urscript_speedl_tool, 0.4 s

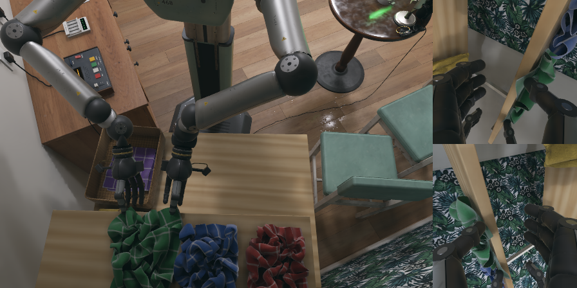R -289 908 174, 7 49 -87, 10 87 49, 56, tips 0 -38 145, 23 36 146, 0 36 146, -23 36 146. L -155 908 173, -20 50 -85, 15 -84 -53, 55, tips 0 37 145, 23 -36 146, 0 -36 147, -23 -36 147. Base. Camera 2008, -2 93 38, 100 3 0

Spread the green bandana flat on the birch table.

speedl(in_tool([0.000, 0.000, 0.000, 0.00, 0.00, 0.00]), a=5) # right
rq_move(149) # right
set_thumb([0.000, 0.000, 0.000]) # right
set_index([0.000, 0.000, 0.000]) # right
set_middle([0.000, 0.000, 0.000]) # right
set_ring([0.000, 0.000, 0.000]) # right
speedl(in_tool([0.000, 0.000, 0.000, 0.00, 0.00, 0.00]), a=5) # left
rq_move(149) # left
set_thumb([0.000, 0.000, 0.000]) # left
set_index([0.000, 0.000, 0.000]) # left
set_middle([0.000, 0.000, 0.000]) # left
set_ring([0.000, 0.000, 0.000]) # left
set_base([0.000, 0.000, 0.000])
